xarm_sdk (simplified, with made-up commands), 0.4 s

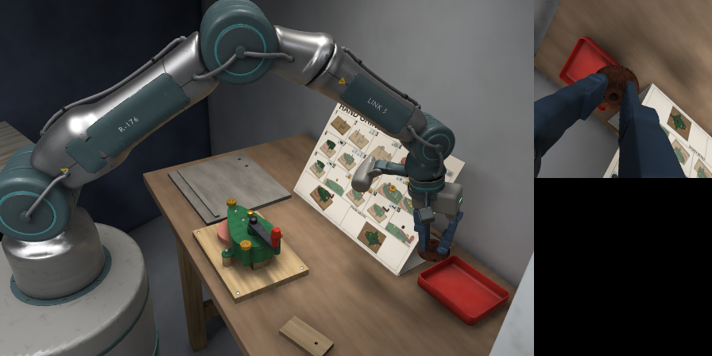R 550 -496 152, 12 -17 -98, -7 98 -18, 20. Base. Camera -213 -674 759, 66 52 -54, 62 -78 1
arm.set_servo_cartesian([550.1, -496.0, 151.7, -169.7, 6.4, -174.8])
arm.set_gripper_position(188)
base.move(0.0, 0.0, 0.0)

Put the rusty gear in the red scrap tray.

arm.set_servo_cartesian([593.2, -552.3, 97.8, -167.8, 7.1, -166.3])
arm.set_gripper_position(97)
base.move(0.1, -0.2, 0.0)
